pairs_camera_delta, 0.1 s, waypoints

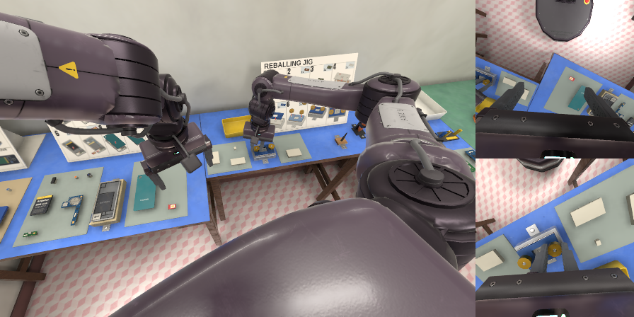R 78 -44 772, 0 57 82, -98 -16 11, 23. L -122 32 444, 0 57 82, -85 43 -30, 110. Camera 662, 0 -57 -82

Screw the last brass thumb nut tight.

R: position x=+0 y=+0 z=-1 rotation rx=-0.1 ry=-22.3 rz=-32.5 grip=+10 | L: position x=+0 y=+0 z=+0 rotation rx=+0.1 ry=+0.0 rz=+0.0
